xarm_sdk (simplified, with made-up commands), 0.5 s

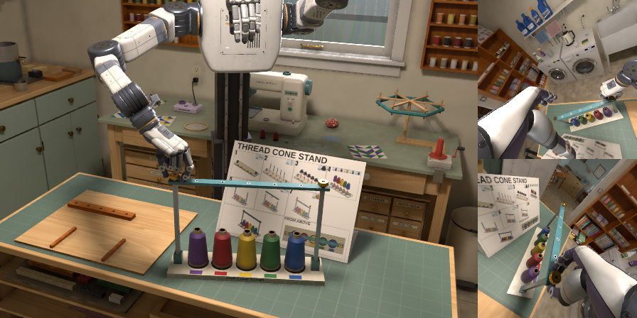R 656 -270 292, 0 0 -100, 44 90 0, 31, tips 15 24 124, 23 70 125, 6 70 125, -10 40 66, -22 39 59. L 557 -97 635, 0 0 -100, -100 0 0, 96, tips 15 12 123, 21 -106 124, 4 -106 125, -13 -107 122, -28 -104 102. Base. Camera 1805 -304 840, -90 16 -40, 17 99 2
right.set_servo_cartesian([655.9, -270.2, 292.5, -180.0, 0.2, 154.2])
right.set_gripper_position(277)
right.move_thumb(14.9, 23.9, 124.0)
right.move_index(23.4, 70.2, 125.1)
right.move_middle(5.9, 70.1, 125.1)
right.move_ring(-9.8, 40.1, 66.0)
right.move_little(-21.7, 39.3, 59.2)
left.set_servo_cartesian([557.1, -96.6, 635.5, -180.0, 0.0, -90.0])
left.set_gripper_position(850)
left.move_thumb(15.1, 12.0, 123.1)
left.move_index(21.1, -105.7, 124.2)
left.move_middle(4.0, -106.2, 125.3)
left.move_ring(-12.5, -106.9, 121.6)
left.move_little(-28.1, -104.4, 102.2)
base.move(0.0, 0.0, 0.0)

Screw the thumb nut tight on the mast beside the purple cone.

right.set_servo_cartesian([656.4, -270.1, 291.0, -179.9, 0.1, 186.1])
right.set_gripper_position(236)
right.move_thumb(15.4, 27.9, 123.5)
right.move_index(23.4, 67.7, 125.1)
right.move_middle(5.9, 67.1, 125.1)
right.move_ring(-9.9, 40.1, 65.8)
right.move_little(-21.4, 39.3, 58.6)
left.set_servo_cartesian([557.4, -96.2, 635.1, -180.0, -0.1, -90.0])
base.move(-0.1, -0.1, 0.0)
